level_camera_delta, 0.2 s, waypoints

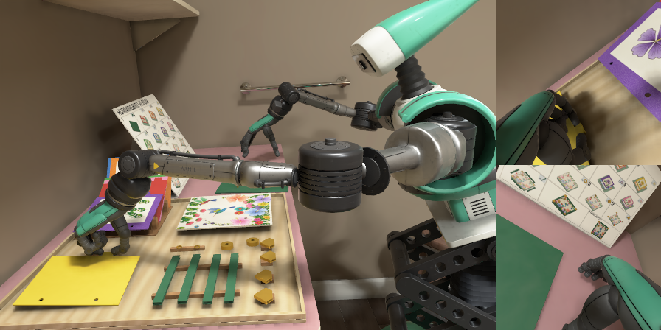R 22 328 1365, 2 100 1, -96 1 28, 96, tips 15 -10 124, 21 104 125, 4 104 125, -12 104 122, -28 103 103. L -302 367 744, 0 100 8, 100 0 -6, 7, tips 19 -31 108, 18 -61 108, 6 -45 63, -10 -42 56, -22 -41 51. Base. Camera 385, -2 26 97, 100 7 0

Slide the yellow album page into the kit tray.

R500500500t501500500i500500500m501500500r500500500l500500500 L500506498495500501493t502476484i504522484m500501501r500500500l500500500
